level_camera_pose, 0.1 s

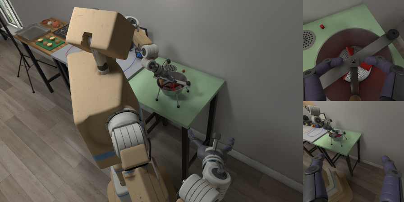R 143 659 462, 16 41 90, 97 12 -23, 126, tips 0 -74 146, 0 74 147. L 40 895 1091, 56 77 30, 48 0 -88, 43, tips 0 30 130, 0 -29 130. Base. Camera 1046, -7 70 71, 99 10 0
R536665366516541590597512477126t500500500i500500500 L510724523556577530548500412043t500500500i500500500 B500500500

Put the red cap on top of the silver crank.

L510723523556577530548500412042
